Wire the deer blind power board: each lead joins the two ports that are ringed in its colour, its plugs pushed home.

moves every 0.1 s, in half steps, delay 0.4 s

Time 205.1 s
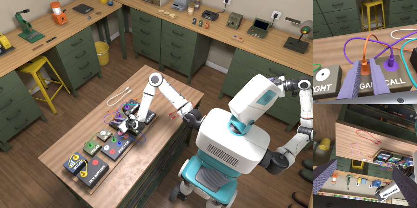C550 R644736473428561532459500409128e713756413 L426813471430552549557500582028e501728488

L529466480501500498500e513478501
L541438477498494495500e542450510
L546416477494486489500e576428521
L540406485489476482500e619414528
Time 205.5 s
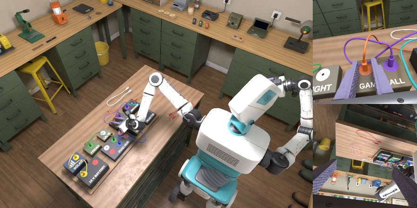C550 R643736473428562532459500409128e713756413 L426812471430552549557500582028e501728488

L530406496487470475500
L520408505488468473500
L511410509490468474500
L507412519492468474500
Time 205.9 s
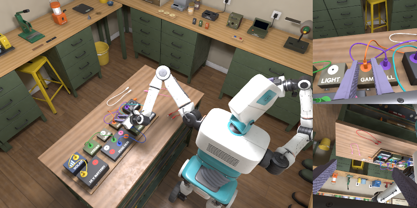C550 R643736473428562532459500409128e713756413 L435797466430558542551499586028e510718490

L509416528492468474500
L513426543493466471500
L520442562496464470500e506548536
L526462578499462469500
